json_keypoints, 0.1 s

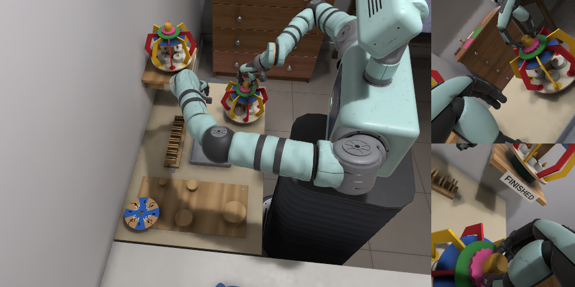R 371 -263 175, -1 0 -100, 95 -32 -1, 23, tips 12 18 104, 17 56 106, 3 53 105. L 499 -103 211, -2 -3 -100, 5 100 -3, 61, tips 13 -3 105, 18 -76 105, 3 -76 105. Base. Camera 243 674 1082, 15 -56 -81, -97 -25 0
{"right": {"points": [371.5, -263.1, 295.4, 350.2, -255.7, 175.6, 391.2, -269.6, 175.3], "thumb": [11.7, 18.4, 104.5], "index": [17.5, 55.8, 105.8], "middle": [3.0, 52.8, 105.1]}, "left": {"points": [502.2, -99.0, 330.5, 501.3, -62.8, 209.2, 497.5, -143.3, 211.9], "thumb": [12.7, -2.7, 104.7], "index": [17.7, -75.6, 105.4], "middle": [3.3, -76.3, 105.5]}, "base": [0.0, 0.0, 0.000]}

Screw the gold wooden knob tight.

{"right": {"points": [370.4, -262.2, 295.8, 346.1, -263.7, 175.9, 393.9, -260.1, 175.8], "thumb": [11.7, 15.4, 104.5], "index": [17.5, 58.8, 105.8], "middle": [3.0, 55.8, 105.1]}, "left": {"points": [501.8, -99.1, 330.7, 501.0, -62.7, 209.4, 497.2, -143.6, 212.2], "thumb": [12.7, -2.5, 104.6], "index": [17.6, -75.8, 105.4], "middle": [3.4, -76.1, 105.5]}, "base": [0.0, -0.1, -0.001]}
